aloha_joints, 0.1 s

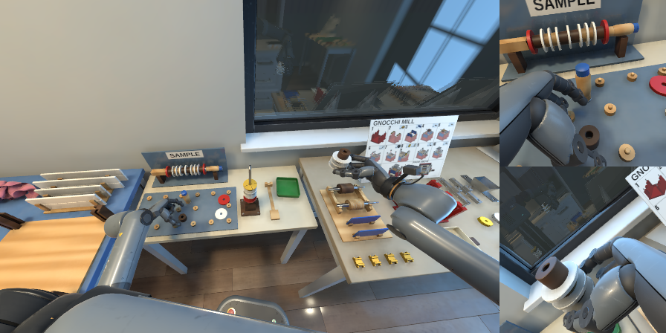R joints -10 76 -15 126 34 -10 115, 548 -229 310, 32 89 -34, 92 -37 -13, 32, tips 17 12 124, 26 77 125, 6 45 63, -14 43 56. L joints -25 14 13 115 41 -56 15, 419 365 51, 14 -49 -86, -93 -38 6, 49, tips 17 -1 124, 28 -90 125, 6 -44 74, -13 -40 66. Torso joints 729. Head 8 47. Camera 129 12 715, 67 10 -73, 15 -99 0
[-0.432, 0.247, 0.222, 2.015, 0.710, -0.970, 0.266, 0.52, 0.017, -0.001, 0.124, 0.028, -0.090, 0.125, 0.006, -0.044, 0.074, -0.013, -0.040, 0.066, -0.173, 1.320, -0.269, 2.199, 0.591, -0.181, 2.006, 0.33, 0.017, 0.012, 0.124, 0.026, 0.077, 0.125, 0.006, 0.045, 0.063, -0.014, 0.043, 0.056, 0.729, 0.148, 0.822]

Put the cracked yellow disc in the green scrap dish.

[-0.423, 0.229, 0.187, 2.123, 0.621, -1.049, 0.368, 0.51, 0.017, -0.002, 0.124, 0.027, -0.091, 0.125, 0.006, -0.044, 0.074, -0.013, -0.040, 0.067, -0.172, 1.321, -0.270, 2.197, 0.593, -0.179, 2.006, 0.18, 0.022, 0.041, 0.118, 0.024, 0.050, 0.118, 0.006, 0.045, 0.063, -0.013, 0.043, 0.056, 0.729, 0.147, 0.823]
